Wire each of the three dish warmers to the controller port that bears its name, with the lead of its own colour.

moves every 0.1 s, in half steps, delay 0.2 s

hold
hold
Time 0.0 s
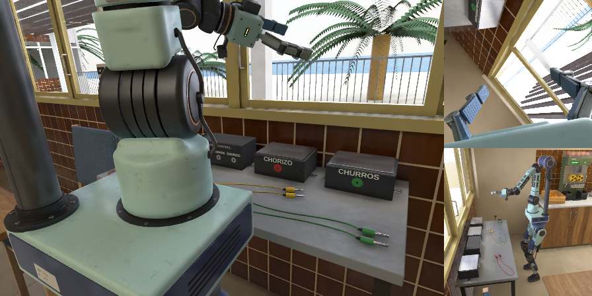C518 R546491427591528532482457588138e477420334

Re509500499
hold
Re513500500
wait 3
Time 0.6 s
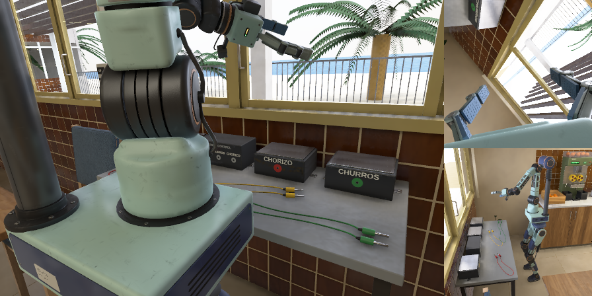C518 R546491427591528532482457588138e479420334

hold
B500501500
B500505500
B501510500
B501516500
B501522500
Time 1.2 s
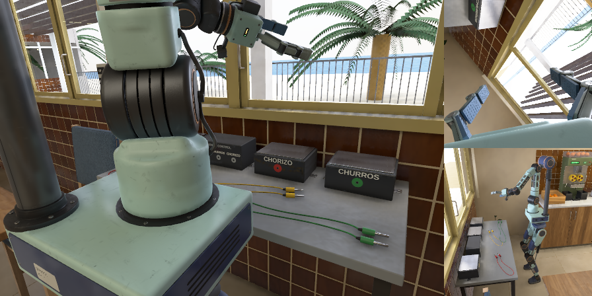C518 R546491427591528532482457588138e479420335

B501527500
B502530500
B502532500
B502534500
B502535500
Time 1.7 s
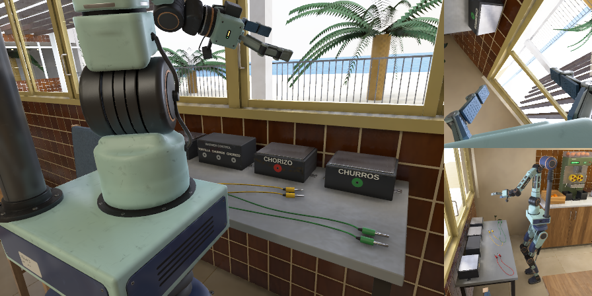C518 R534491435591528532482457588138e465420343

B502536500
B502535500
B502533500
B502530500
B502526500
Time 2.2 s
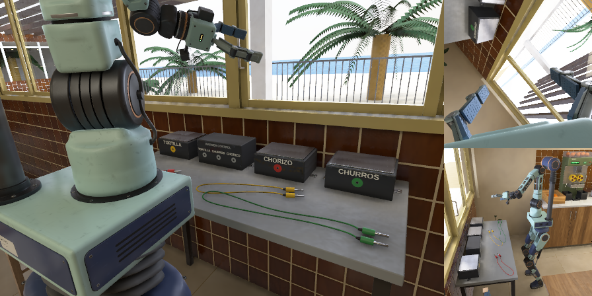C518 R519491445591528532482457588138e453420352

B501521500
B501516500
B500511500
hold
hold
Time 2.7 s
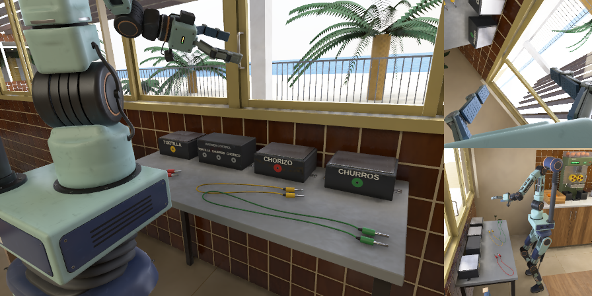C518 R508491452591528532482457588138e442420359

hold
hold
hold
hold
hold
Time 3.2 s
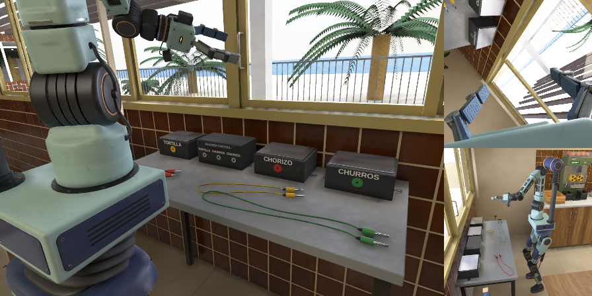C518 R507491453591528532482457588138e441420360

hold
R499504504505502504500
R498508512512506508500
R497514520517510512500
R495520526522516516500
R491524531531520521500
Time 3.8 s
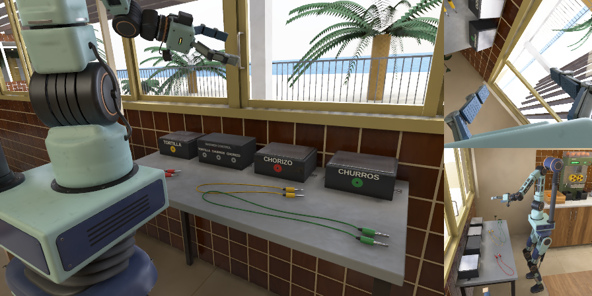C518 R507492454590529531485453587138e440419361

R489530538536522525500
R485538543541528527500
R478546550545532528500
R472554556549536530500
R466562560555542532500
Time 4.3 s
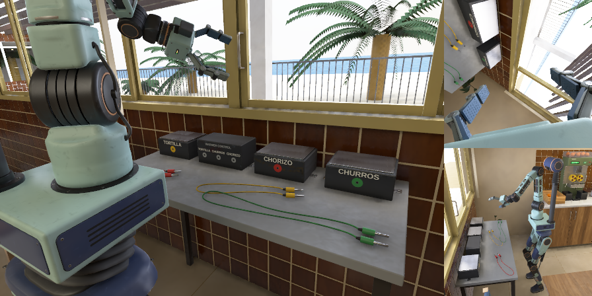C518 R504500463589540523514429569138e440420376

R459568562556546532500e484526590
R452574564556550532500e477532589
R443580567557554531500
R438590567557558531500
R432596567558560529500
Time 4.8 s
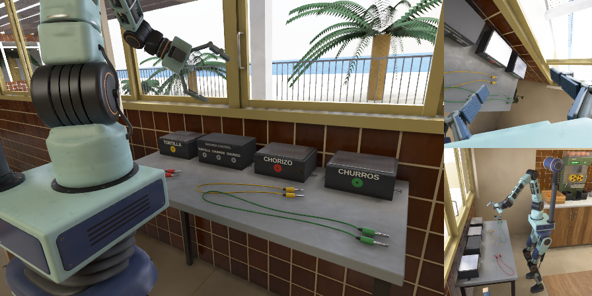C518 R493519481581558510558419505138e436428405

R425598563556562528500
R422598560552562527500e470558574
R421596555547560523500
R418598552545560522500
R418596546541560521500
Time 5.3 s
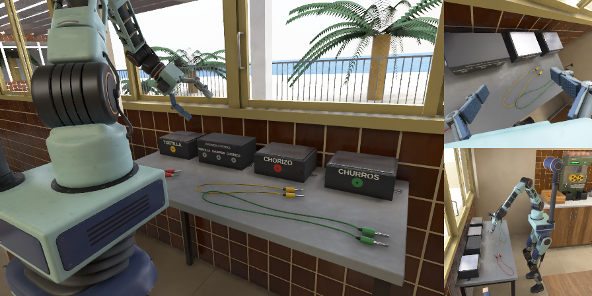C518 R475543496568573501559446440138e430441424

R423590539536556519500
R427582534532552518500
R433576529528548516500
R441566524523542514500
R447558518519536511500
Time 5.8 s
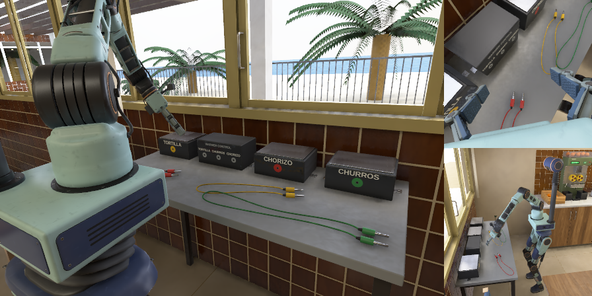C518 R452570509551586495515485402138e421462441

R457546513514528509500
R467536510510522508500
R478524507507514505500
R489512502506508502500
R496504501
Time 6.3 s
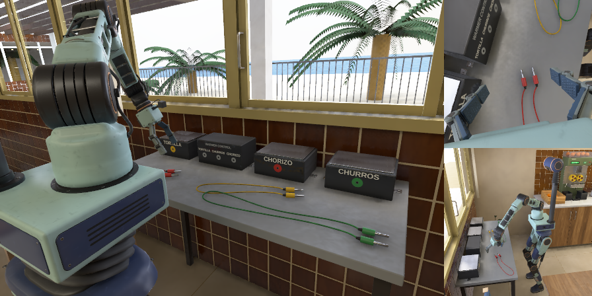C518 R440583512543590493488498401138e419471445

hold
R500500500499498502500
hold
R500498500500500500460
R500498500500500500460
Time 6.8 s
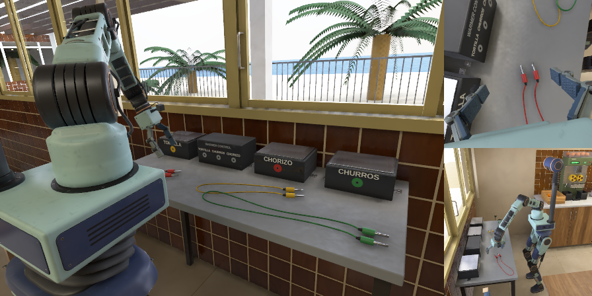C518 R438585513541591494484500401138e418471445

R501500498500500500460
R501502496500500500460
R499506496498498499460
R499520496497498501460
R500534494499500502460
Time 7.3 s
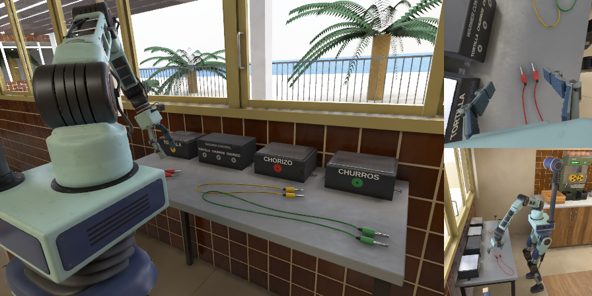C518 R439585512541591494484500401108e418471445

R502542494500500500460
R500542494500498500464
R499536496
R501528496
R501522498
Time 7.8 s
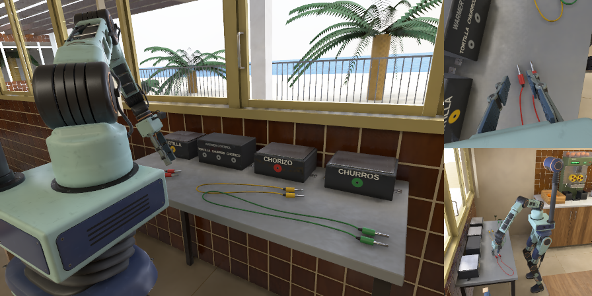C518 R439593511541591493486499401035e418475447

R500520500
R500522500
R500522500
R500518500
R500512500
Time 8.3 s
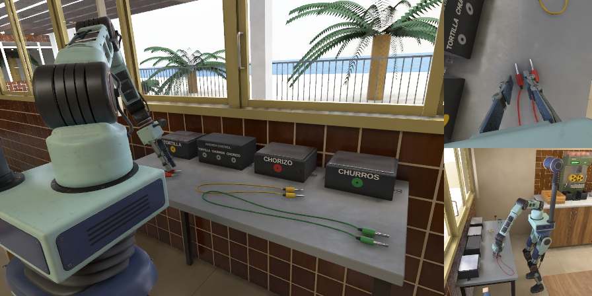C518 R439600510541591493486499401028e417479448

hold
hold
hold
R500504500
R500508500
R500500500
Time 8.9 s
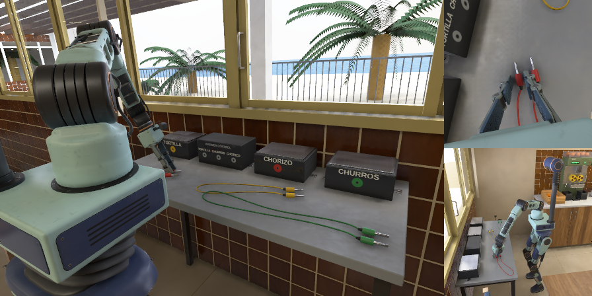C518 R439603510541591493486499401028e417481449

hold
hold
hold
hold
hold
R500500500500500500472
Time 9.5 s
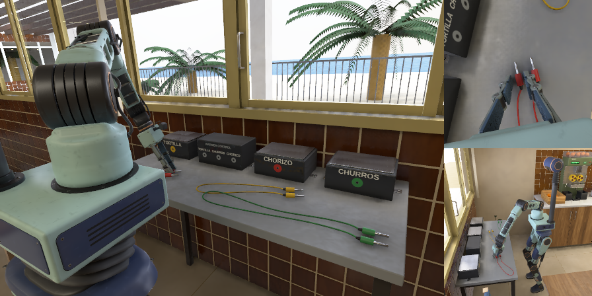C518 R439603510541591493486499401028e417481449

hold
hold
hold
hold
hold
hold
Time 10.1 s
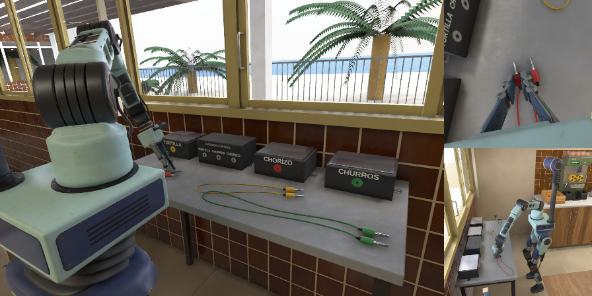C518 R439603510541591493486499401015e417481449

hold
R503482499500498500500
R505464498500494500500
R517450493500484500500
R534448488498472499500
R555458481498466499500
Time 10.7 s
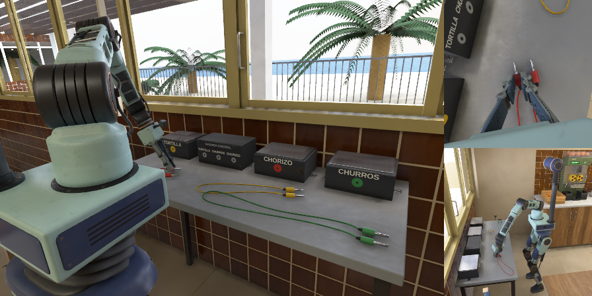C518 R440598510541591495489499401015e418474446

R572474476500464500500
R584488472500462500500
R589496470498462499500
R595500470498460499500
R595502472500460500500
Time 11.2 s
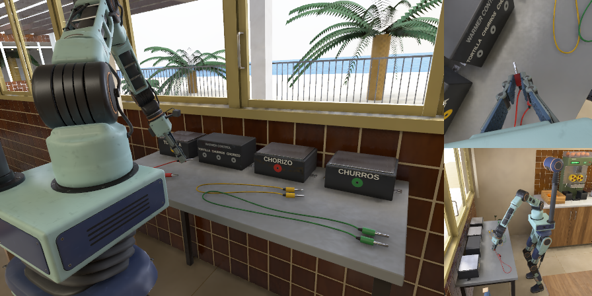C518 R457590504540591509523499403015e427459440

R594506474500462500500
R595512476500462500500
R593514484500462500500
R583514493500462500500
R566512498500462500500
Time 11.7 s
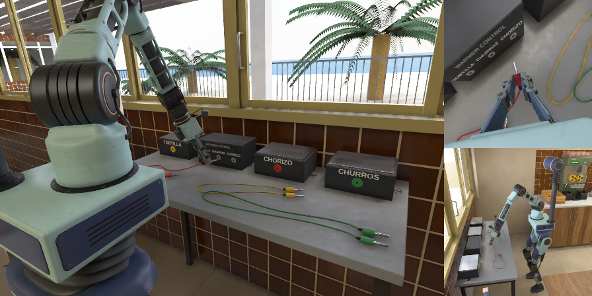C518 R483592497534591523557499418015e443454437

R551510501500462500500
R531506502500470500500
R514502503500480500500
R504500501500488500500
hold
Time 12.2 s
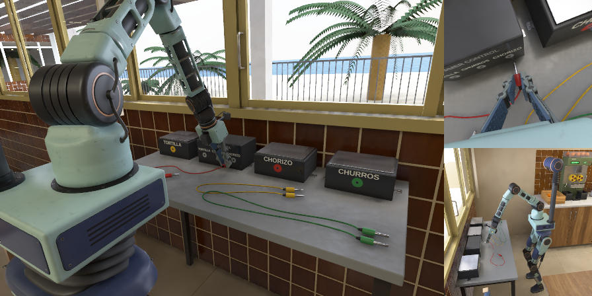C518 R497594497525591532580500440015e459455435

hold
hold
R503500510
R507500517500502500500
R507500517
